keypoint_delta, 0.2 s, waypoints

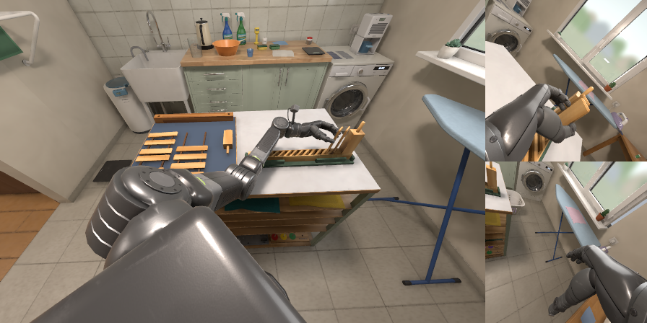R 528 220 -192, 0 100 0, 74 0 67, 96, tips 15 -12 123, 21 106 124, 4 106 125, -13 107 122, -28 104 102. L 360 432 505, 75 14 -65, -65 0 -76, 36, tips 15 -22 124, 24 -72 125, 6 -73 125, -10 -43 56, -22 -42 51. Base. Head 48 48. Camera 1412, -1 75 66, 100 2 0

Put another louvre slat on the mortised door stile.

R500500500501500500501500500t500500500 L466489538497501496503501503t500502500i500500500m500500500r500504508l500502505 B500500500 E500500
